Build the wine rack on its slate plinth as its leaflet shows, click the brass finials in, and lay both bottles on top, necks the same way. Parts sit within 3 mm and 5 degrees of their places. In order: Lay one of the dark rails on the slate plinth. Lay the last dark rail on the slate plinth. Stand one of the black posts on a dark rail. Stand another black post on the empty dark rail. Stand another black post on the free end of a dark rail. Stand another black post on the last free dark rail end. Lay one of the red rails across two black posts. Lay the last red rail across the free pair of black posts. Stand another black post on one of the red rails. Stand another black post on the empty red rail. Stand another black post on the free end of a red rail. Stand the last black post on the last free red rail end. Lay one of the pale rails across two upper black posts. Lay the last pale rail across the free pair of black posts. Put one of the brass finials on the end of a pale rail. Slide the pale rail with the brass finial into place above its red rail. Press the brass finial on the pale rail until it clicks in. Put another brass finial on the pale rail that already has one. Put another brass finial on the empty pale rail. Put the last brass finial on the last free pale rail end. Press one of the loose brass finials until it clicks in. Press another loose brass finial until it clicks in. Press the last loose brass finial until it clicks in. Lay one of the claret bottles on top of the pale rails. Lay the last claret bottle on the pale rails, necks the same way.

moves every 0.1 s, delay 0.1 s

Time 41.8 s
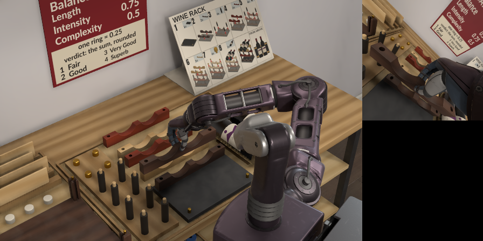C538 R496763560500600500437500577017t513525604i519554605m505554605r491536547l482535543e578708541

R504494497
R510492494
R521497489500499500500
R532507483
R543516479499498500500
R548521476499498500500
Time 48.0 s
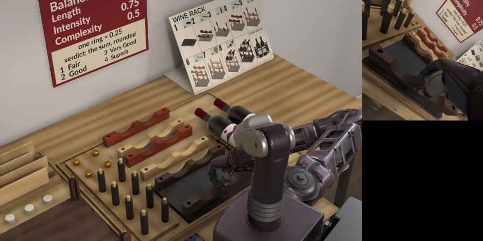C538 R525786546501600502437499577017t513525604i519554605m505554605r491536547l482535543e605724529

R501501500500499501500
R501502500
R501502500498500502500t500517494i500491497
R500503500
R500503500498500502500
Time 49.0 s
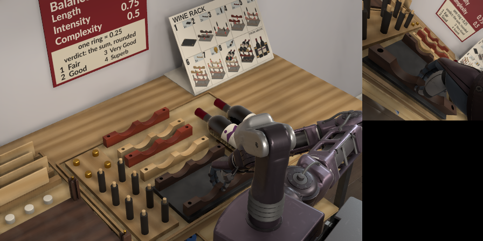C538 R525789546496600499436499577017t513525604i520554605m505554605r491536547l482535543e607724528

hold
R499499499t500512496i499494498m499494498
R499499499500499500500t500504499i500498499m500498499
Rt500499500i500501500m500501500
R499498500t500497500i500503500m500504500
R500492499t500495500i500505500m500506500
R499484499t500493500i500507500m500507500r500499504l501498502
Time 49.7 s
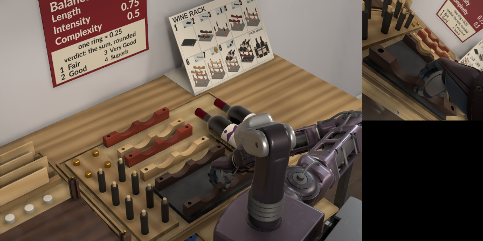C538 R525788546496600499435499576024t513521604i520557605m505558605r491536547l482535543e607724527

R495476500500499500500t500495500i500505500m500505500r500499503l500499505
R488472502500498500500m500502500r501498504l500499503
R474475505500495500500r500499504l500500502
R461481508500492500500r500499504l500500501
R449487510500490499500
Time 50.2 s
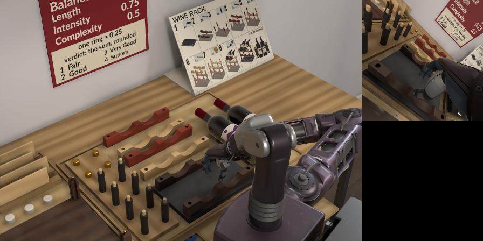C538 R517777548496600499431499572033t513516604i520562605m505562605r492534553l482533547e602722531

R444490511501489499500l500500501
R443492510501488499500r500500501l500500501
R444493510501488500500
R443492511501489500500l501500501
R443492511501489500500l501500501
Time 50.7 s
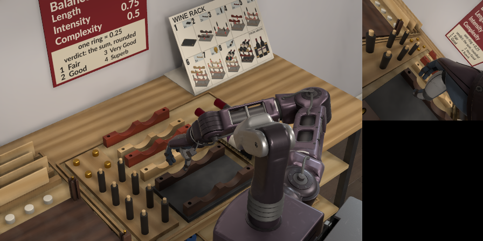C538 R490773553498600499418499558033t513516604i520562605m505562605r492533555l482533548e576715543

R444492511501489500500l501500501
R444492511500488500500l500500501
R445492511501489500500l500500501e447493501
R448493510501489500500e448495498
R455495508501491500500
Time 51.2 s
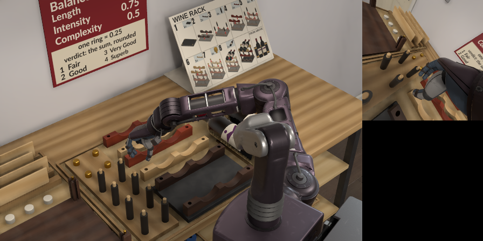C538 R463770559500600499409500542033t513516604i520562605m505562605r492533555l482533549e551712544

R464500507501492500500
R477505504
R489509502501498500500
R497506500
hold
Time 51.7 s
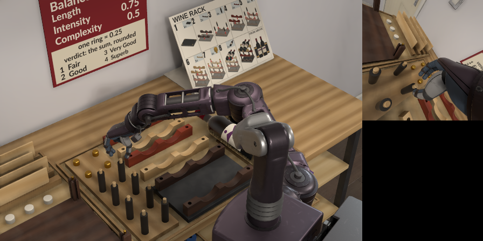C538 R453772561500600499406500535033t513516604i520562605m505562605r492533555l482533550e539714542

hold
hold
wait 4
R501498498
hold
hold
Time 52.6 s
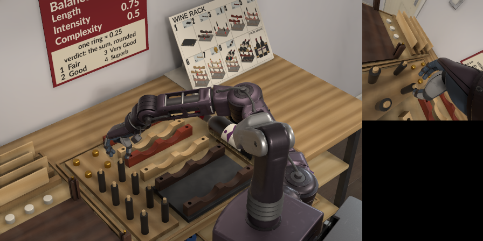C538 R453772561500600500406500535033t513516604i520562605m505562605r492533555l482533550e540714543

hold
R500506499
R501513499
R502523499
R501528499
R501529498
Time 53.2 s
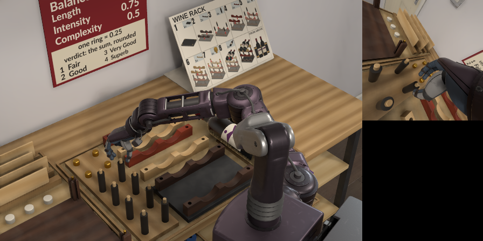C538 R453778561500600500406500535033t513516604i520562605m505562605r492533555l482533550e539718543

R500525498t500505500i500496500m500495500
R501519499
R500512499i500496500m500495500
R500505499t500504500i500496500m500495500
Rt500504500i500496500m500495500
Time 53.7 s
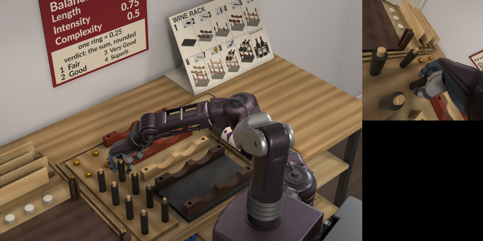C538 R453788561500600500406500535024t513521604i520558605m505557605r492533555l482533550e538722542

Ri500496500m500495500
Rt500504500i500496500m500495500
Rt500499500i500496500m500499500
Ri500496500
Ri500496500m500501499
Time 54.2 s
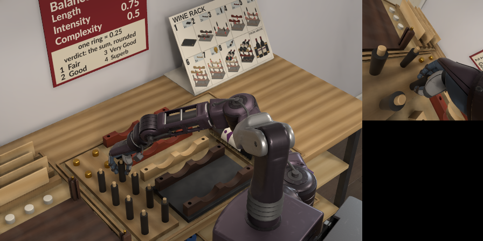C538 R453788561500600500406500535017t513523605i520552605m505553606r492533555l482533550e538722542

Ri499495500
Rt500504500i499500500m500498500
Rt501509498i499499499m500496499r500501499l500500499
Ri499499499m500495499r500500497l500500498
Rt500508498i499496499m500495498
